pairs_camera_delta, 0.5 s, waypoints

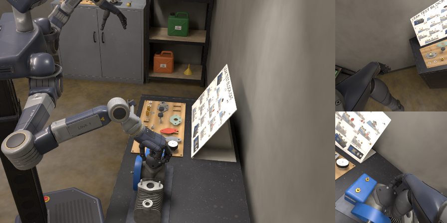R -46 165 1100, -3 83 55, 100 5 -3, 54, tips 15 11 124, 23 80 125, 6 80 125, -10 42 58, -21 41 53. L -280 -436 1617, -4 84 55, -95 14 -29, 96, tips 15 12 123, 21 -106 124, 4 -106 125, -13 -107 122, -28 -104 102. Base. Camera 887, 4 -84 -55

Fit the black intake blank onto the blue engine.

R: position x=+0 y=+5 z=+4 rotation rx=+0.0 ry=+0.5 rz=+0.2 grip=-14 thumb thumb_x=+0 thumb_y=+6 thumb_z=-1 index index_x=+0 index_y=-2 index_z=+0 middle middle_x=+0 middle_y=-3 middle_z=+0 ring ring_x=+1 ring_y=-1 ring_z=+1 little little_x=+1 little_y=+0 little_z=+0 | L: position x=+0 y=+0 z=+0 | base forward=+0 left=+0 turn_left=+0.0
